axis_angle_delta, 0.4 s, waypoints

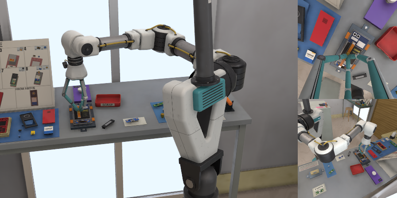R 593 57 49, 0 0 -100, -57 -82 0, 0, tips 0 -8 198, 4 5 199, -3 5 199. Base. Camera -672 978 901, 61 -64 -46, -72 -69 0

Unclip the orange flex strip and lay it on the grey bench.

position: -0.7 -1.1 0.9; rotation: 0.01 0.02 -1.00 4.8; gripper: 3.8; thumb: 0.0 2.0 -0.9; index: -2.8 -1.9 -1.6; middle: 2.7 -1.8 -1.6
base: 0.0 0.0 0.0
